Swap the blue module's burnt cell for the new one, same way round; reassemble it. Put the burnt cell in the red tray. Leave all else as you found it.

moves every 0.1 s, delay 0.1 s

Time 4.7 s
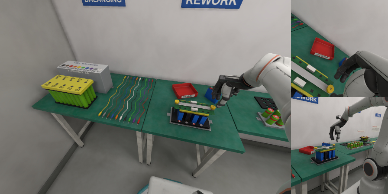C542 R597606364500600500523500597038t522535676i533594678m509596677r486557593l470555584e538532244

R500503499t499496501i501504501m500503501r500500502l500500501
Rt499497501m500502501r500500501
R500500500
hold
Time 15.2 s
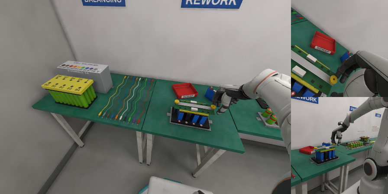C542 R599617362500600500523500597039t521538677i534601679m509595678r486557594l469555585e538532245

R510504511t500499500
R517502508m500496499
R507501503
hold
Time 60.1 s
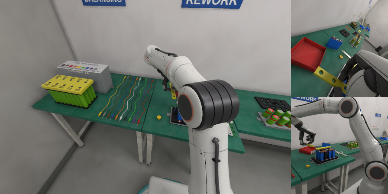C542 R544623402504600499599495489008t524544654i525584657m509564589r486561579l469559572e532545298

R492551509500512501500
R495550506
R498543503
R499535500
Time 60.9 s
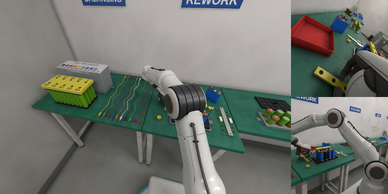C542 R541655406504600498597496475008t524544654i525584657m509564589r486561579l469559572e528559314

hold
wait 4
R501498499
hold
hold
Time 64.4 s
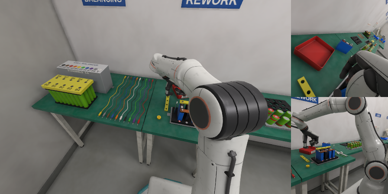C542 R551626399504600500597497523019t524538654i524595657m509562605r486557594l470556585e537539287

R524488481501471500500
R524491481501470500500
R524493481501470500500
R523495482501472501500
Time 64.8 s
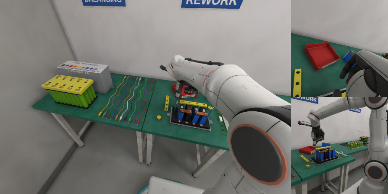C542 R562621391503600501577497564019t524538654i524595657m509562605r486557594l470556585e542532265

R520498485500476501500
R518500487500479500500
R516501489501480500500
R515501490501482500500
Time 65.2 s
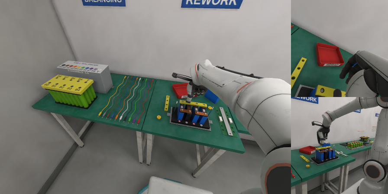C542 R570620385502600501547498588019t524538654i524595657m509562605r486557594l470556585e543531252

R513503491500484500500
R509507493500490500500
R506509496
R503507497
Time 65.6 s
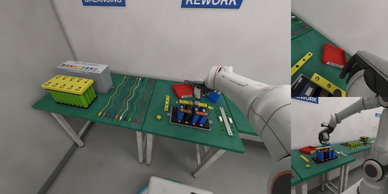C542 R575622381502600502525497597019t524538654i524595657m509562605r486557594l470556585e543531250

hold
hold
hold
hold
hold
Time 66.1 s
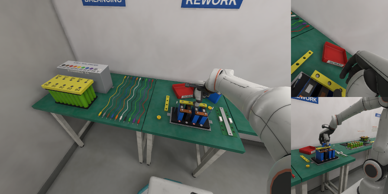C542 R576624380501600502525497597019t524538654i524595657m509562605r486557594l470556585e543531250

R500500500
hold
R500500500
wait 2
R500505500
R500510500
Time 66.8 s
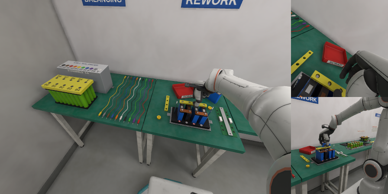C542 R576624381501600502525497597019t524538654i524595657m509562605r486557594l470556585e543531250

R500514499
R500513499
R500509499
hold
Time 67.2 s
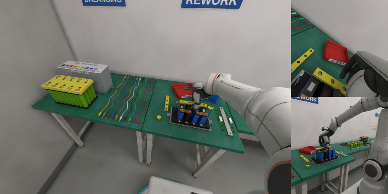C542 R576629381502600502525497597019t524538654i524595657m509562605r486557594l470556585e543531252

hold
Rt500503500i500497500
Rt500505500i500495500
Ri501495500
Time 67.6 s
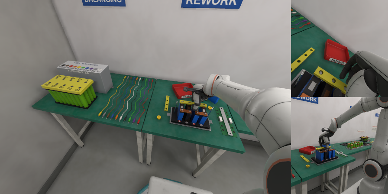C542 R576630381501600502525497597017t524540654i524594657m509562605r486557594l470556585e543531252

Ri501495500
Rt500502500i501495500
Rt500502500i500495500
Rt500499500i500495500
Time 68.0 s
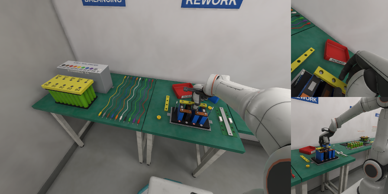C542 R576630381501600502525497597010t524543655i525587657m509562605r486557594l470556585e543531252

Rt500499500i500499500
Rt500502499i500497498m500500499r500500498l500500499
Rt501506498i501495497m500499495r500500496l501500496
Rt501508497i501494496r500500496l501501496
Ri501495497m500500495r500500496l501501496
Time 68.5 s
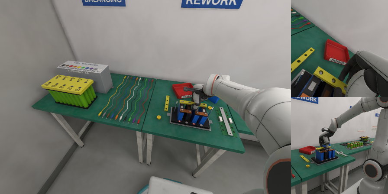C542 R576630381501600502525497597009t524543654i525585656m509562603r486557592l470556583e543531252

Rt500508498i501493498m500500495r500500496l501501496
Rr499500496
Rm500500496r499501496l500501497
R500498500m500500496r500501496l500501497
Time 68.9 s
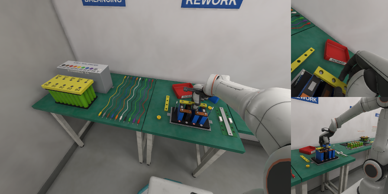C542 R576630381501600502525497597007t524545654i525585657m509561597r486557587l470557578e543531252

R500492500
R499485500501501500500t501507497m500501496r500501496l500501497
R495481502500504500500
R490482505500509500500
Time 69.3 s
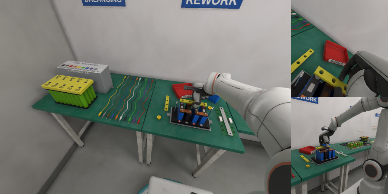C542 R575627381501600503526497596007t524545655i525584657m509562592r486558582l470558574e543531251

R485485508500513500500m500502498r499502499l500501499
R483489509499516500500
R482491510499518500500
R479492512500520500500r500502499
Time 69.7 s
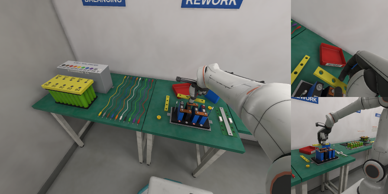C542 R570621384502600502544497590008t524545654i525584657m509564589r486560580l469560572e543531251

R473492516500525500500
R468493519500529499500
R464497521500531499500
R463501522499532500500
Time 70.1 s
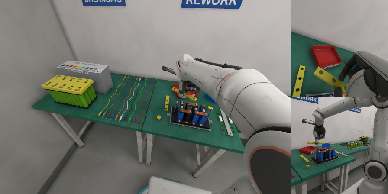C542 R559617391503600502573496568009t524545654i525584657m509564589r486561579l469560572e542532262

R463506523499532501500
R464511522499531500500
R465517519498530500500
R467522518499529501500
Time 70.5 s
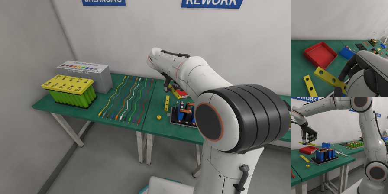C542 R543619400504600501596495526009t524545654i525584657m509564589r486561579l469560572e534539286

R471531517499527501500
R473540515499525501500
R479547511499518501500
R486550508499511501500
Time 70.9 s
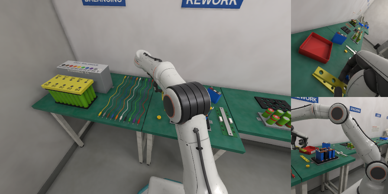C542 R530631408505600499599495485009t524545654i525584657m509564589r486561579l469560572e524556310

R492545504500505502500
R497536501
R500526499
R501518499
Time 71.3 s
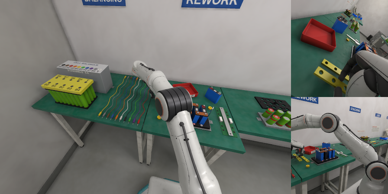C542 R525650410504600499596495474009t524545654i525584657m509564589r486561579l469560572e521566318

R501508499
hold
hold
hold
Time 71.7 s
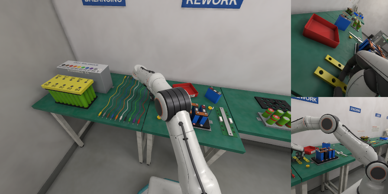C542 R525656410504600499597496475009t524545654i525584657m509564589r486561579l469560572e521567319

hold
R501499498
hold
hold
hold
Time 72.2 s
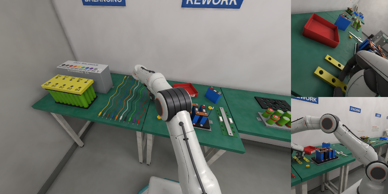C542 R525655410503600499597496475009t524545654i525584657m509564589r486561579l469560572e521566319

Rt501504499i501496498
Rt500501500i500499500
Rt500499500i500501500
Rt500498500i500502500
Rt500498499i500502499
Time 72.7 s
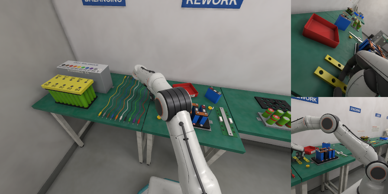C542 R525655410503600499597496475011t524543655i525586657m509564589r486561579l469560572e521566319

Rt500497499i500502499
Rt500494500i499508500m500498505r500499502l500499502
Rt500496500i499508500m500499508r500500506l501497507
Rm500499508r500498506l500498505
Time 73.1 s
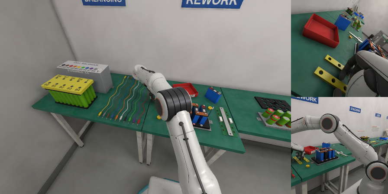C542 R525655410503600499597496475018t524538654i525592657m509563592r486561581l469559573e521566319

Rm499500509r500495506l501498507
Rt500501500m499499508r500497506l500500504
Rm500499506r500499507
Rm500500503l501500502
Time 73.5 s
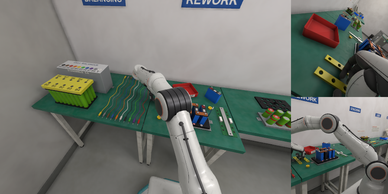C542 R525655410503600499597496475020t524538654i524595657m508562603r486557590l469557581e521566319

hold
Rm500500501r500500501l501499502
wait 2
R501488498l500499501
R503477497500499500500
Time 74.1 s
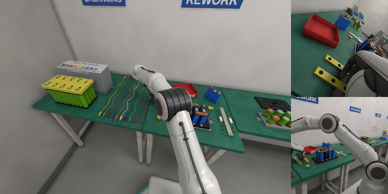C542 R525655410503600499597496475019t524538654i524596657m509562605r486557594l470556584e521566319

R507468491500491500500t500502500i500497499m500500499r500500499l501500500
R513466484500483500500t500501500i500498500m500501500r499500500l501500500
R517465478500478499500t500502499i500498499m500500499r500500499
R518469476500476499500t499500500i500500501m500500501r500500501
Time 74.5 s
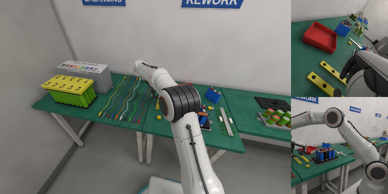C542 R528644407503600499599496488017t525539654i524594656m509562605r486557593l470555584e524556310

R520471475500474499500
R521472473500474499500t500499501
R522473471500473499500
R522475471500473499500i500499499
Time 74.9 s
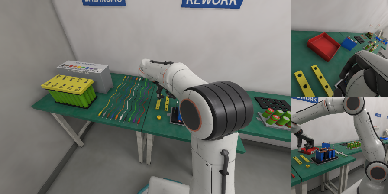C542 R537631397505600500596496527017t524540654i524594657m509562605r486557594l470555584e532539287

R523477471501473499500
R524478470501471500500
R524481470501472500500
R524484471501472500500
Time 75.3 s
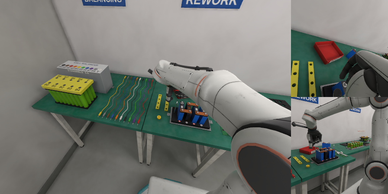C542 R546621385505600503576495565017t524539655i524594656m509562605r486557594l470555585e542532259

R522489474501474500500
R519494478501477499500
R516499481500481499500
R514503483500483500500
